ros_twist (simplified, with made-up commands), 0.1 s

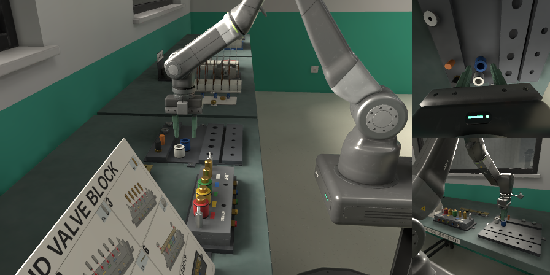R 581 -125 883, 0 0 -100, -100 1 0, 44. Base. Camera 413 902 1316, 9 -91 -40, -100 -9 -1

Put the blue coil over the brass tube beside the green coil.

twist: {linear: {x: 0.004, y: 0.000, z: -0.028}, angular: {x: 0.00, y: 0.00, z: 0.00}}
gripper: {position: 0.044}
cmd_vel: {linear: {x: 0.000, y: 0.000}, angular: {z: 0.00}}
